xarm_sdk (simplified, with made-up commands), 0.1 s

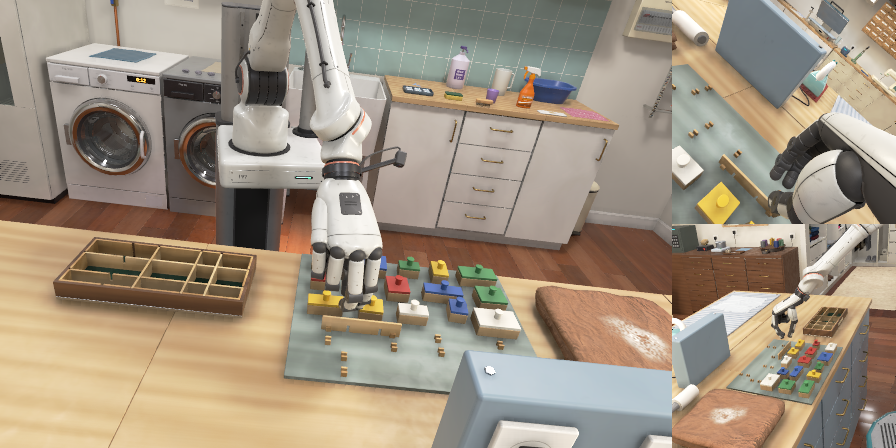R 706 94 94, 0 1 -100, 100 -5 0, 13, tips 21 50 177, 34 84 178, 9 84 178, -14 57 94, -30 56 84. Base. Camera 1316 -140 579, -84 26 -48, 23 96 12
arm.set_servo_cartesian([706.0, 93.7, 93.7, 179.8, -0.4, 87.4])
arm.set_gripper_position(78)
arm.move_thumb(20.9, 49.7, 176.7)
arm.move_index(34.0, 83.5, 178.4)
arm.move_middle(8.8, 83.6, 177.8)
arm.move_ring(-13.9, 57.1, 93.5)
arm.move_little(-30.0, 55.5, 84.4)
base.move(0.0, 0.0, 0.0)

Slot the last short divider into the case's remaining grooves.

arm.set_servo_cartesian([713.1, 112.9, 89.6, 179.9, -0.4, 81.4])
arm.set_gripper_position(76)
arm.move_thumb(21.6, 50.2, 176.7)
arm.move_middle(8.8, 82.9, 177.8)
arm.move_ring(-13.9, 57.0, 93.5)
arm.move_little(-29.6, 55.6, 84.5)
base.move(-0.2, -0.1, 0.0)
